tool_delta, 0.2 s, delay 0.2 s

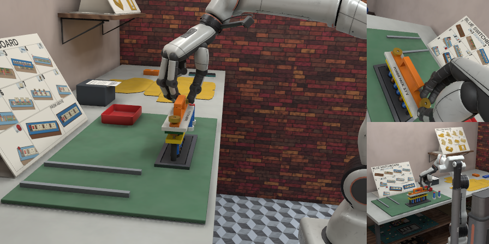R 12 237 964, 0 100 1, -90 0 -44, 17, tips 22 47 176, 33 86 177, 8 86 177, -14 59 80, -31 59 73. Base. Camera 368, 1 30 95, 100 -4 0

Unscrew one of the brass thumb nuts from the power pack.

R500501500499501491485t499510497i500497499m500496498r499501499l501500500 B500500500
